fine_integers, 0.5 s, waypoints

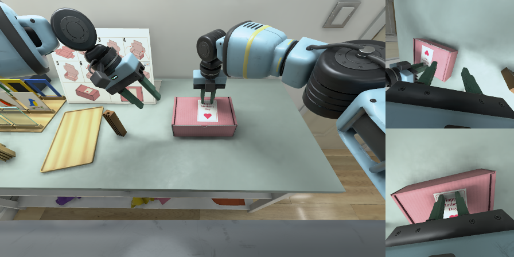R 638 -59 886, 1 -1 -100, 0 -100 1, 26. L 527 135 986, -1 -50 -87, 0 87 -50, 60. Base. Head 0 53. Camera 193 0 1285, 60 0 -80, 0 -100 0
63786,-5908,88564,31352,74,204,2564,52652,13463,98599,-66,-30265,8115,5961,0,0,0,-13,9251

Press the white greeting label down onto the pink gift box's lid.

63457,-6930,92311,31362,56,217,2568,52772,13470,98530,-59,-30251,8116,5961,2,13,1,-19,9250
